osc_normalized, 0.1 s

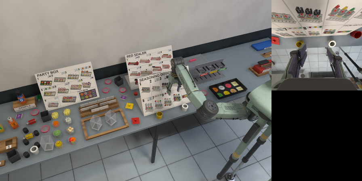R 640 299 983, -7 2 -100, -20 -98 0, 64. Base. Camera -158 1068 2107, 60 -34 -72, -49 -87 0

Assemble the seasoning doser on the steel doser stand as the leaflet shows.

[-0.048, -0.064, -0.065, -0.004, -0.015, 0.008, -0.07, 0.000, 0.000, 0.000]
